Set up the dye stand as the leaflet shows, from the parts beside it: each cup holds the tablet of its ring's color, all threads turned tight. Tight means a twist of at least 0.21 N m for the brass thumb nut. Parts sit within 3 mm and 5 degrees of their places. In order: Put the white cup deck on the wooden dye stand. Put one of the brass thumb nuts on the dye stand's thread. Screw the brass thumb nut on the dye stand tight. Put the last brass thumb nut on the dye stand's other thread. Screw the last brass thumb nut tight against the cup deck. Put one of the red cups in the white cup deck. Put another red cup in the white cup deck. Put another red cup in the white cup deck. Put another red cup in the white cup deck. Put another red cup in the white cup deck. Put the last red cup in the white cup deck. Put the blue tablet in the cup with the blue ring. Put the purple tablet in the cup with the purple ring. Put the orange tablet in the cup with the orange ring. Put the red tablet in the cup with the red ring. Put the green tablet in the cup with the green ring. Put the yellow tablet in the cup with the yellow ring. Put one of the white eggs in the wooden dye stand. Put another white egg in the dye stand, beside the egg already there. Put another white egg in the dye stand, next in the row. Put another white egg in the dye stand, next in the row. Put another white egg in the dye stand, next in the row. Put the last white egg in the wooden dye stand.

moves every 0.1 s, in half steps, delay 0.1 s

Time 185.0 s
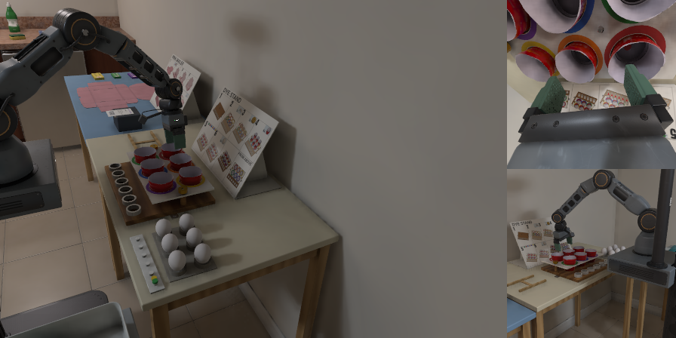C529 R438639541512597480452523584094e384539504

hold
R500526500
R500552500
R500572500
R500578500
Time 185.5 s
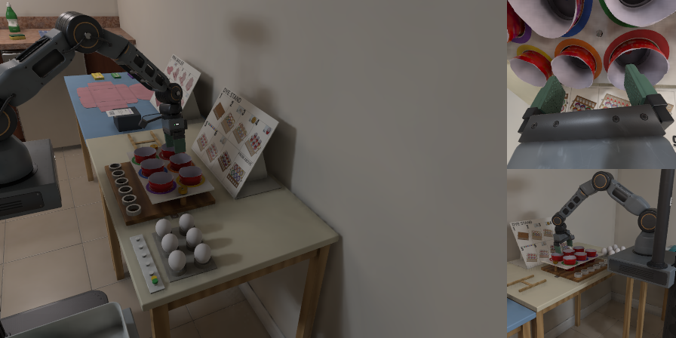C529 R438646541512597480452523585094e386544507

R500564500
R500542500
R500524500
R500516500
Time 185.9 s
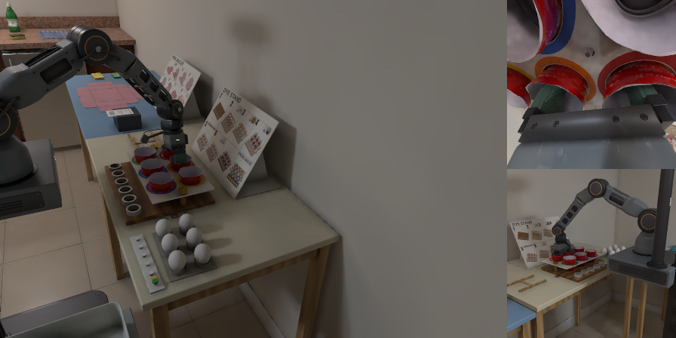C529 R438659541512597480452523585094e389551510

R500508500
R500502500
R500502502
R501502506
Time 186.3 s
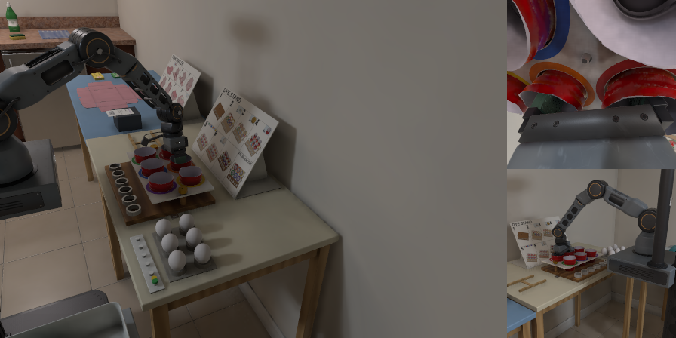C529 R438660542512597481452523585094e389551510

R502502508
R501502506
R501502504
R500498502
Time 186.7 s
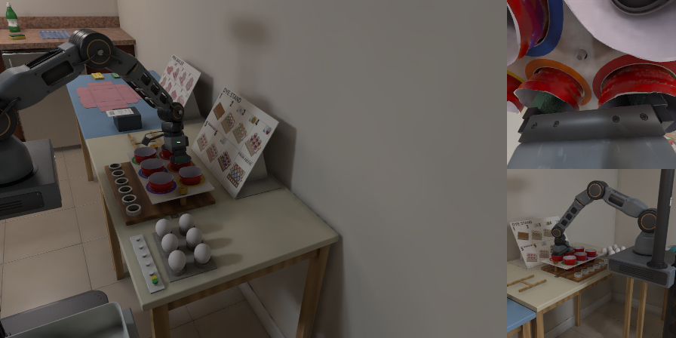C529 R439660543512597481452523585094e389552510

R500484500
R500464500
R500440500
R498428500
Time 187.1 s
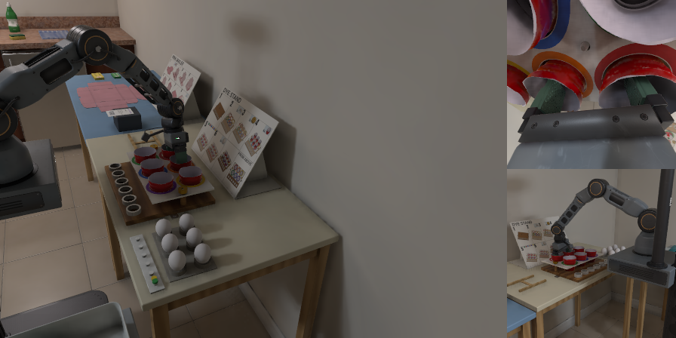C529 R439653543512597481452523585094e387547509

R500434500
R502450502
R512464510
R520472518
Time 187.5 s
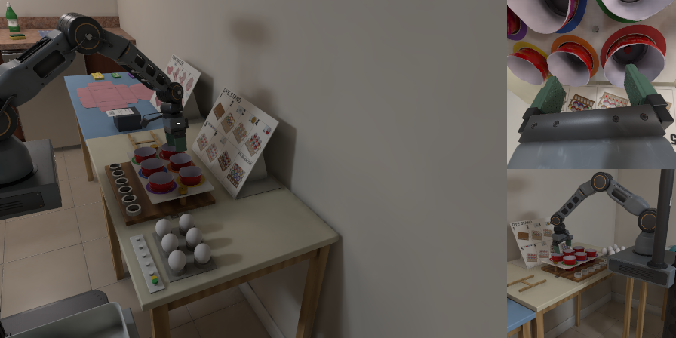C529 R440641544512597481452523585094e385541506

R515486513
hold
hold
hold
R503494477500500500460
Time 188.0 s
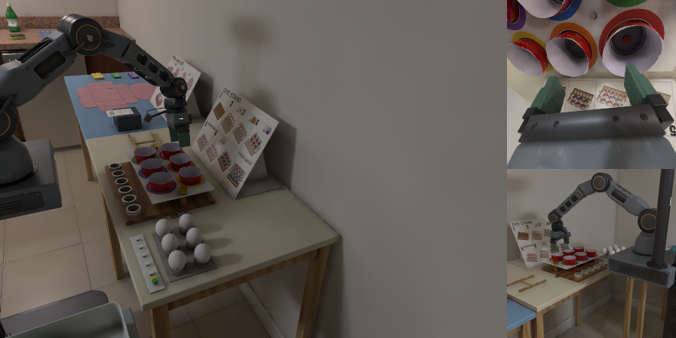C529 R441639545512597480452523585094e385542506

R504488450502500502460
R506490421505500503460
R508496402
R508502394502500502460
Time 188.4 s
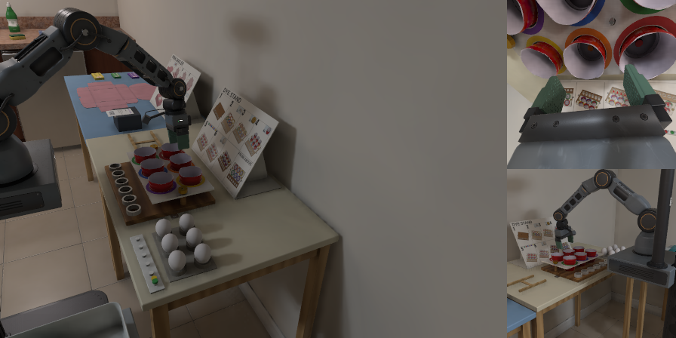C529 R442637533511598483451520585082e386535498

R506504394505500503460
R508506392505500503460
R508506394503500503464
R508508394503500503500
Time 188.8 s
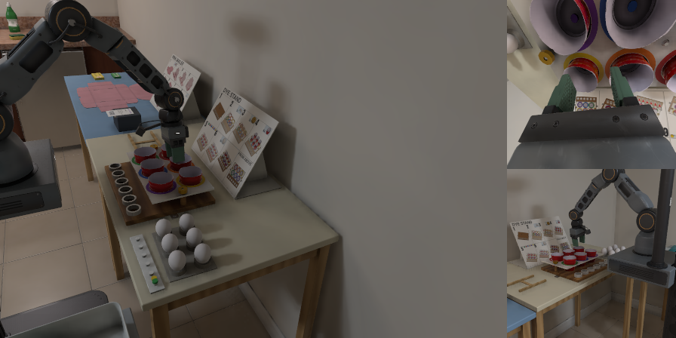C529 R444639506508599486451516585042e387529486

R508508394504500501500
R508510394504502501500
R508510394502502502500
R506512394503500503500
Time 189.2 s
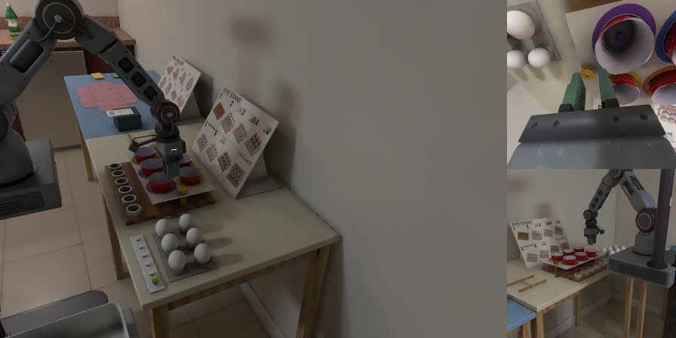C529 R445640486507599489451513586024e389527474

R508512394503500503500
R508514394503500503500
R509516396502500502500
R509516396502500502500
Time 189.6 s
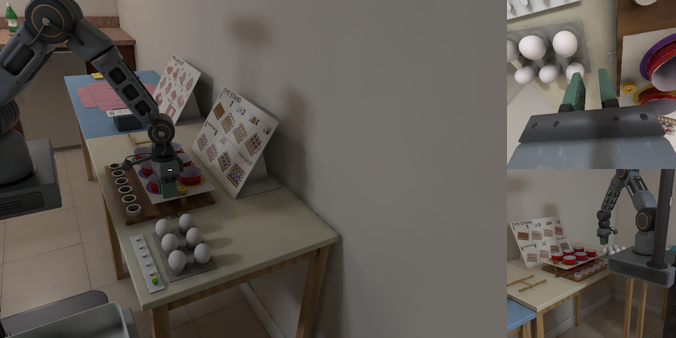C529 R447643462505600492451509586024e392528462

R508516394504500501500
R508518394505500503500
R508520394
R507524396502500502500
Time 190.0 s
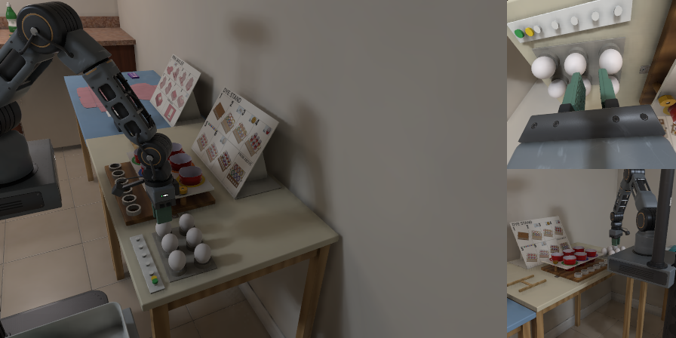C529 R448647439503600496450505587024e395532449

R507526398503500503500
R507530400503500503500
R509536406502500502500
R506538431502500502500
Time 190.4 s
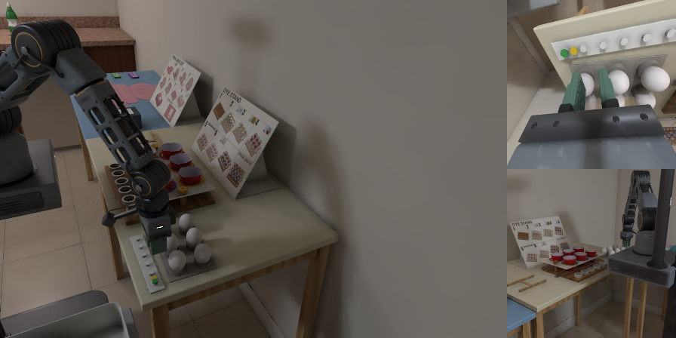C529 R449654416501600499450502587024e398540436

R503536458
R503522483
hold
hold
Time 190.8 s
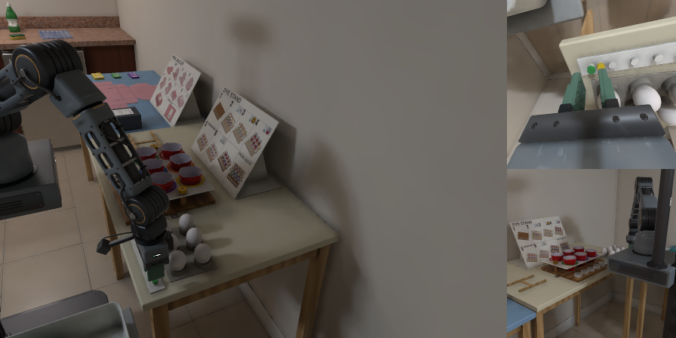C529 R450660408500600500450500587024e400545432

hold
R500516500
R500532500502500500500
R500534500
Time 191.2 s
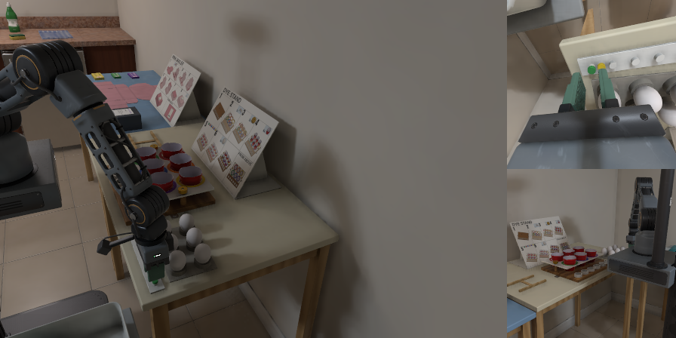C529 R450662408500600500450500587024e401548431

R500526500
hold
R500504500
hold
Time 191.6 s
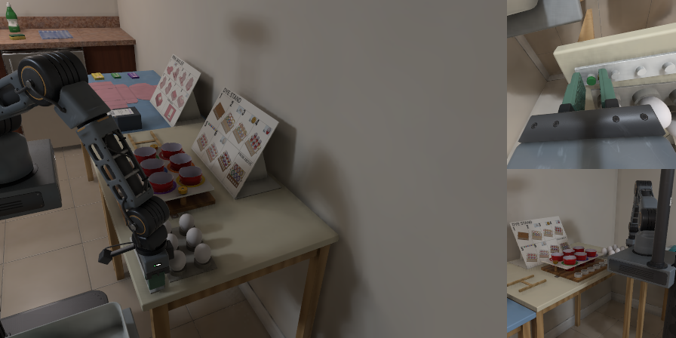C529 R450667408500600500450500587024e402550431

R500500500500500500487
hold
hold
hold
hold
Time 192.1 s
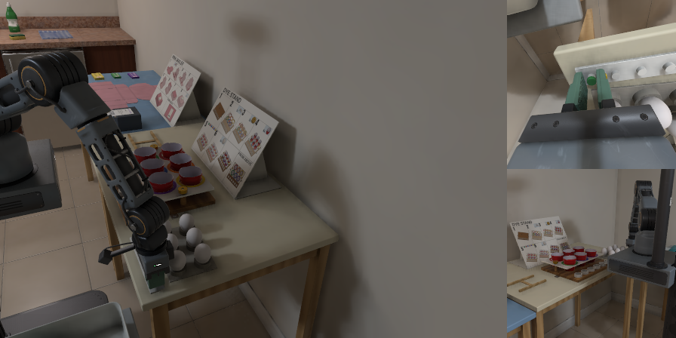C529 R450667408500600500450500587013e402550431

hold
R500500500500500500497
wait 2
R499480506
R495460515
R486452542
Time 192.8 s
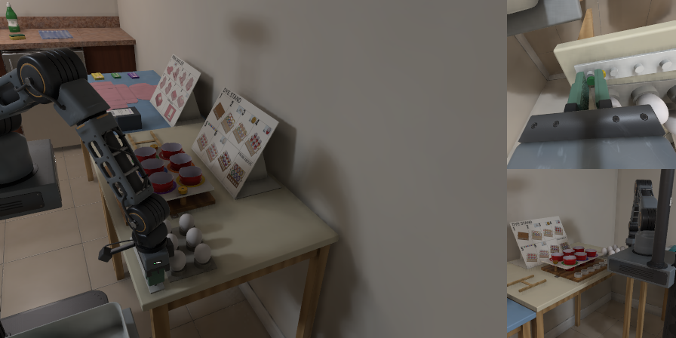C529 R450662410500600500450500587013e401546432

R478454568
R474458587
R471464594
R469470595
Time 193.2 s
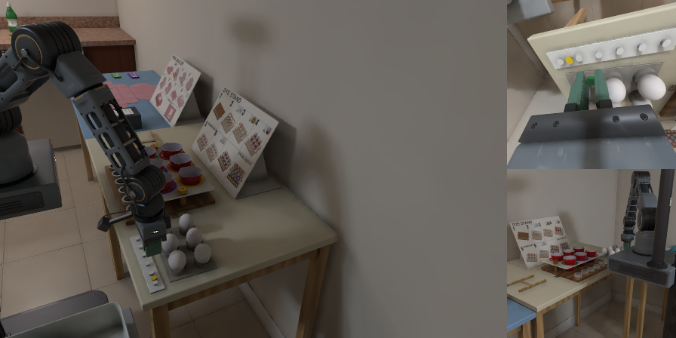C529 R444653427501600500450500587013e396535443

R469474596
R470476598
R470478598
R470480598
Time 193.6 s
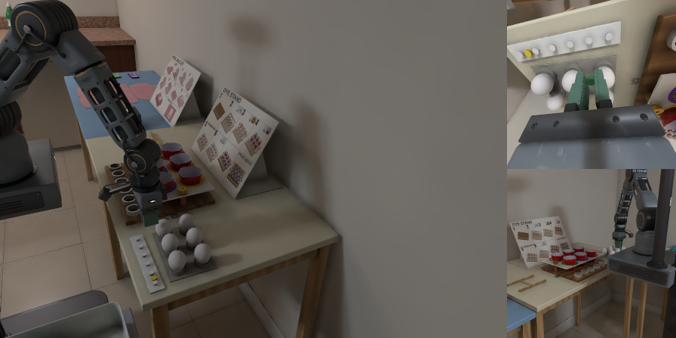C529 R438648449501600500450501587013e391527455

R470480598
R468482601
R468484601
R470486598
